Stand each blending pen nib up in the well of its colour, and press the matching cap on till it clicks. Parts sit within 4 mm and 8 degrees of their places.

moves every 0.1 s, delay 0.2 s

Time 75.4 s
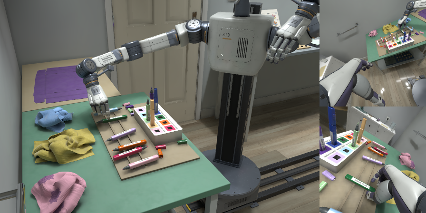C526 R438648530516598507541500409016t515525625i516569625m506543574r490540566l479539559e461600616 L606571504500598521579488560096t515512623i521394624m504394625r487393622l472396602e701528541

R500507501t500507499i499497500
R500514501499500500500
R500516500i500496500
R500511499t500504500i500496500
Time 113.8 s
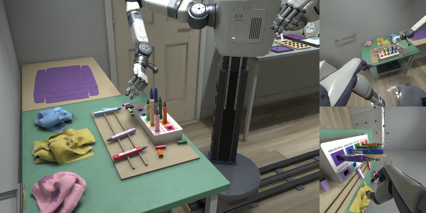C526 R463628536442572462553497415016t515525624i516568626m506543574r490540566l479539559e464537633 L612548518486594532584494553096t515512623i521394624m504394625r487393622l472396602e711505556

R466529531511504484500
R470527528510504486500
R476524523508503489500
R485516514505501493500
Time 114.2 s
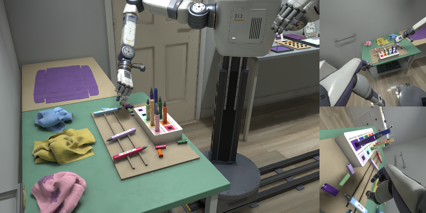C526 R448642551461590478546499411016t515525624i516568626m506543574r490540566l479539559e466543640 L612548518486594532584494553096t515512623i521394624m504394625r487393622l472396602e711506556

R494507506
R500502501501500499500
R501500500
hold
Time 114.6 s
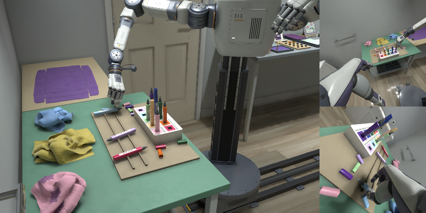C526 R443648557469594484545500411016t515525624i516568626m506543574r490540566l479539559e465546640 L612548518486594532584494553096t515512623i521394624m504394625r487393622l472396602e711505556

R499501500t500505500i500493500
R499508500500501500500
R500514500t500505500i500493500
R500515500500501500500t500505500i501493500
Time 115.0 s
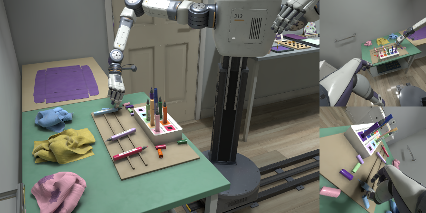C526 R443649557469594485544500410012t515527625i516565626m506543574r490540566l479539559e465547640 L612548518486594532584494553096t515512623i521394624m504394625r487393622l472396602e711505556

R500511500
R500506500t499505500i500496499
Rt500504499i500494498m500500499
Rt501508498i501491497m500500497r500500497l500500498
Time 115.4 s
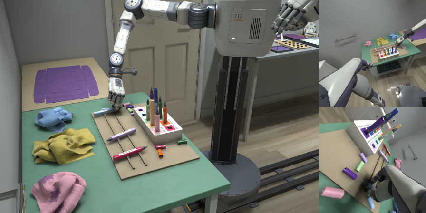C526 R443654557469594485543500410005t515531625i516559627m506543574r490540566l479539559e465550639 L612548518486594532584494553096t515512623i521394624m504394625r487393622l472396602e711505556

hold
Rt502509497i502490497m500500497l501500497
R500499500m500500497r500500497
R502493499501500498500m500500497l501500498
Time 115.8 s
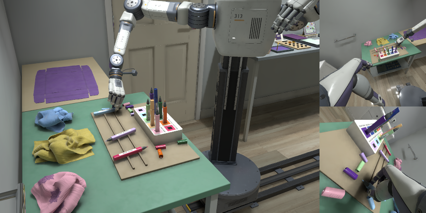C526 R443654557469594485543500410004t515532625i516558626m506544571r491540563l479539557e464550639 L612549518486594532584494553096t515512623i521394624m504394625r487393622l472396602e711505556

R503485497502500495500m500500497r500500497l500500498
R506481493504500491500
R509480489506500487500t501509498m500500497r499501497l500501498
R512481487507501484500
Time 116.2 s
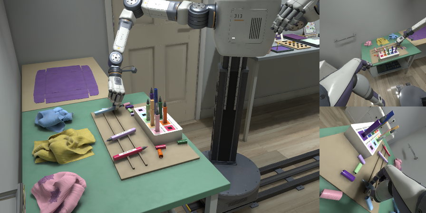C526 R445649556475596488543500410004t515532624i516558626m506544568r491540560l479539555e464546637 L612548518486594532584494553096t515512623i521394624m504394625r487393622l472396602e711505556

R512483486508501483500
R513483486508500482500m500501498r500501499l500501499
R512484487508500482500
R512484487508500483500
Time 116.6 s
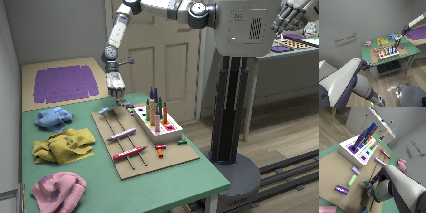C526 R451642551499600499543500410004t515531625i516558626m506544565r490541558l479541553e462542630 L612549518486594532584494553096t515512623i521394624m504394625r487393622l472396602e711505556

R512484486508501483500
R513484486508501482500
R512485486508500482500
R512486487508500483500
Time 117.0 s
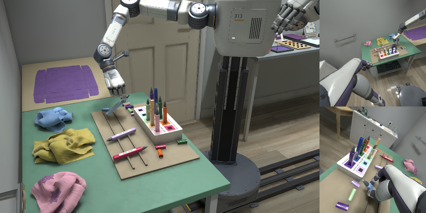C526 R457635545524597510542499409005t515531625i516558626m506545564r490542558l479541553e460545623 L612548518486594532584494553096t515512623i521394624m504394625r487393622l472396602e711505556

R512486486508500483500
R513485486508500483500
R513485486508500482500
R513486487508501482500
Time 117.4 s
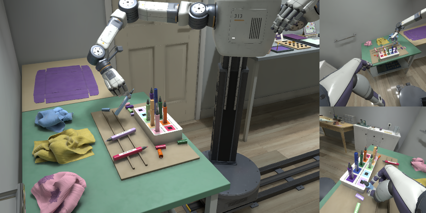C526 R463628540546586521542499409005t515531625i516558626m506545564r490542558l479541553e459551616 L612548518486594532584494553096t515512623i521394624m504394625r487393622l472396602e711505556

R513487487508501483500
R513486487508500483500
R513487487508500483500
R514488487508500482500
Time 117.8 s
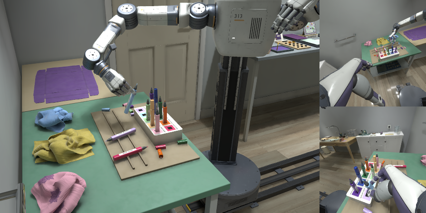C526 R469622535566569529541500409005t515531625i516558626m506545564r490542558l479541553e458558608 L612548518486594532584494553096t515512623i521394624m504394625r487393622l472396602e711505556

R514491487508500482500
R513496487508501483500
R512501488507501485500
R510506492505500489500
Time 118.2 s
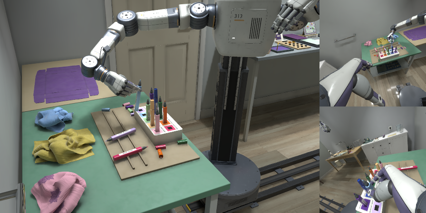C526 R475617530581547535540500408005t515531625i516558626m506545564r490542558l479541553e459565600 L612548518486594532584494553096t515512623i521394624m504394625r487393622l472396602e711505556

R507509495504500492500
R503507498
hold
R500500500
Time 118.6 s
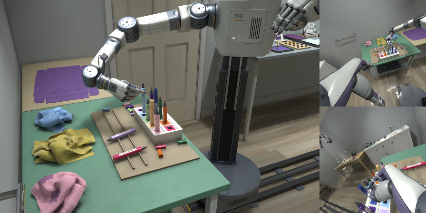C526 R478619528586534538540501408005t515531625i516558626m506545564r490542558l479541553e460570595 L612549518486594532584494553096t515512623i521394624m504394625r487393622l472396602e711505556

hold
hold
R501503498502501501500
R501506497504501502500t503509498r500501499
R501509498
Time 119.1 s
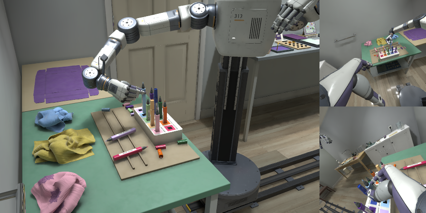C526 R478620527586535537539501408005t515531625i516558626m506545564r490542558l479541553e460570595 L612548518486594532584494553096t515512623i521394624m504394625r487393622l472396602e711505556

R500509499
R500506500
R500503500t499509498
hold
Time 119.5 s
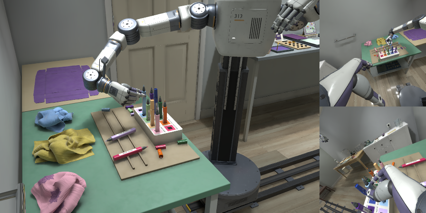C526 R479622527586535538539504408005t518531625i517558626m506545564r490542557l479541552e461571594 L612548518486594532584494553096t515512623i521394624m504394625r487393622l472396602e711505556

hold
R500498500
R500494501
hold
R499497500
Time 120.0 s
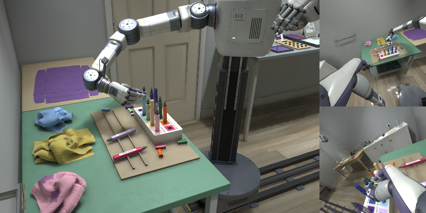C526 R479622527586535538539504408005t517531625i517558626m506545564r490542557l479541552e461571594 L612549518486594532584494553096t515512623i521394624m504394625r487393622l472396602e711505556

hold
hold
hold
R500500500498499500500
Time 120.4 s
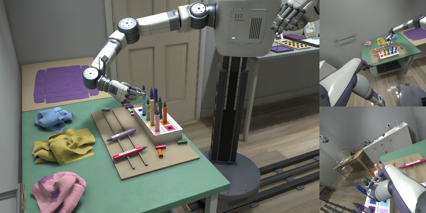C526 R479621527586535538539504408005t516531625i516558626m506545564r490542557l479541552e460570594 L612548518486594532584494553096t515512623i521394624m504394625r487393622l472396602e711506556

R500501500497497500500
R500504499
R500507499
R500506500
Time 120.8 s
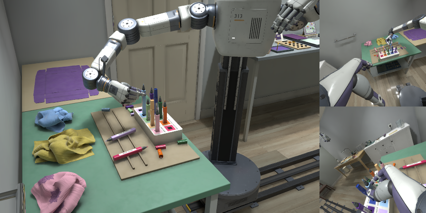C526 R479621527585536539541502409005t516531625i516558626m506545564r490542557l479541552e461571593 L612548518486594532584494553096t515512623i521394624m504394625r487393622l472396602e711505556

hold
hold
hold
R500511500e501504493
R500522500e504509490
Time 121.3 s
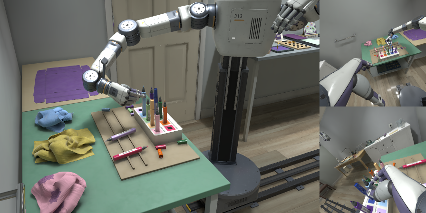C526 R479623527585536539542502409005t516531625i516558626m506545564r490542557l479541552e461572592 L612548518486594532584494553096t515512623i521394624m504394625r487393622l472396602e711505556

R500523500e504511490
R500517500
R500509500
hold
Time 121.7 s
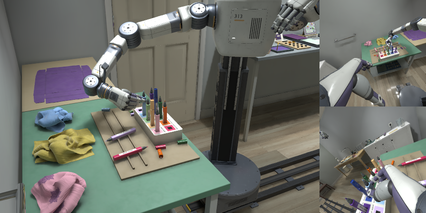C526 R478630527585536539541502409005t516531625i516558626m506545564r490542557l479541552e462576589 L612549518486594532584494553096t515512623i521394624m504394625r487393622l472396602e711506556

hold
hold
R500500500
Rt500505499i500496499
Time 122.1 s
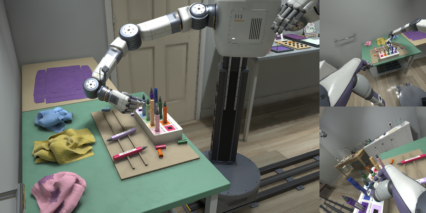C526 R479632527585536539541502409005t516531625i516558626m506545564r490542557l479541552e463576588 L612548518486594532584494553096t515512623i521394624m504394625r487393622l472396602e711506556

Rt501500500i500499500
R500501500t500498500i500502500
Rt500496500i500504500
Rt500491499i500511499m500500502r500500502l500500502
Rt499493499i499510499m500499505l500500503
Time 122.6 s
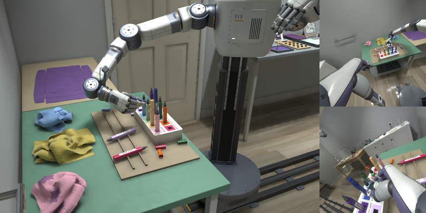C526 R479632527585536539541502409008t516529625i516560626m506545564r490542557l479541552e463576588 L612548518486594532584494553096t515512623i521394624m504394625r487393622l472396602e711506556

Rt499498499i499506499m500500504r500498506
Rm500499506l500500503
R500499500t500502500m500499505r500500503l501498503
Rr500500502l501498503
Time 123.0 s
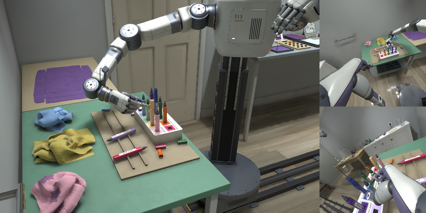C526 R479632527585536539541502409017t515524624i515569625m506544569r490541562l478541556e463576588 L612548518486594532584494553096t515512623i521394624m504394625r487393622l472396602e711506556

R500493500i500499500m500500502r500500502l501499503
R500482500
R498470501499501500500m500501501r500500502l500500501
R496462504499501501500
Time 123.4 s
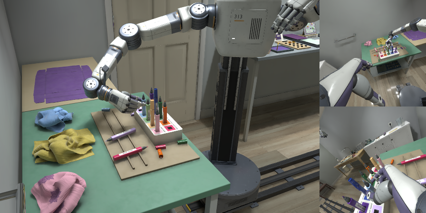C526 R479629527585536539542502409016t515525624i515569625m506543573r490541565l479539559e462574590 L612549518486594532584494553096t515512623i521394624m504394625r487393622l472396602e711506556

R488465509499503504500m500500501
R478477517499506507500
R470494523498509509500
R466511526497510510500
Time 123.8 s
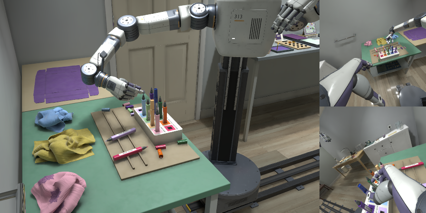C526 R474616530584541535537503407016t515525624i515568625m506543574r490541566l479539560e459565599 L612549518486594532584494553096t515512623i521394624m504394625r487393622l472396602e711506556

R464522527497510511500
R465528527498509511500
R465530527498509511500
R466530526498510511500
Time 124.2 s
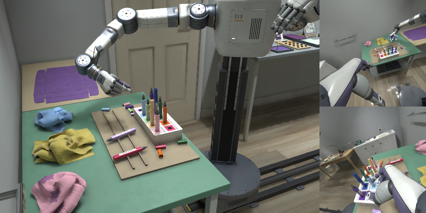C526 R459624541581555522523504403016t515525624i515568625m506543574r490541566l479539560e458560607 L612548518486594532584494553096t515512623i521394624m504394625r487393622l472396602e711506556

R465530527497510511500
R466529527497510511500
R466530526498509511500
R468531525498509510500
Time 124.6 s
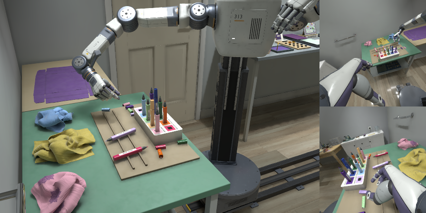C526 R445636551574567508509502400016t515525624i515568625m506543574r490541566l479539560e458560610 L612548518486594532584494553096t515512623i521394624m504394625r487393622l472396602e711506556

R473529521498508509500
R481525515499506507500
R489517508500503504500
R496509503
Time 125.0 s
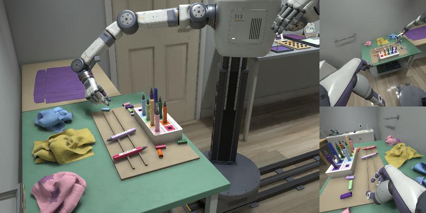C526 R433648559565576499497500400016t515525624i515568625m506543574r490541566l479539560e459564608 L612548518486594532584494553096t515512623i521394624m504394625r487393622l472396602e711506556

hold
hold
hold
hold
R500508500499500500500t500504500i500496500
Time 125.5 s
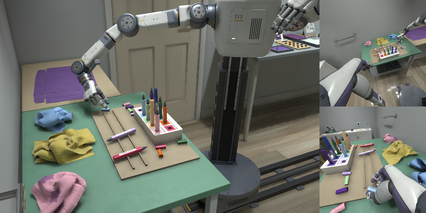C526 R432650560564576498497500400016t515525624i515568625m506543574r490541566l479539560e459566608 L612548518486594532584494553096t515512623i521394624m504394625r487393622l472396602e711506556

R500515500
R501517500t500504500i500496500
R499511500t500504500i500496500
R500506500i500496500
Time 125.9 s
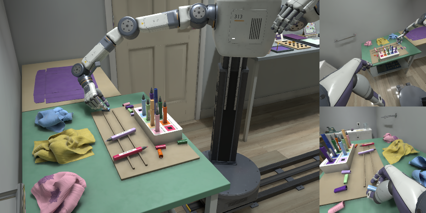C526 R432655560564576497497500400010t515529624i516565625m506543574r490541566l479539560e460571606 L612548518486594532584494553096t515512623i521394624m504394625r487393622l472396602e711506556

Rt500503500i500496500
Rt499503500i500496500
R500500500t499504500i500496500
Rt499504500i500498500
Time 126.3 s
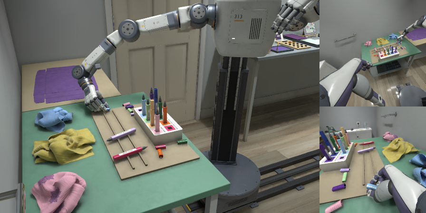C526 R432656560564576498497500400005t516532624i516561625m506543574r490541566l479539560e460573605 L612548518486594532584494553096t515512623i521394624m504394625r487393622l472396602e711506556

R500499500t500503499i501497499m500500499r500500499
R502493499499499501500t500505498i501494498m500500497r500500497l500500498
R504485497497497502500t500504498i501495498
R507481495493494504500t500505499i500495499m500500497r500500497l501500497
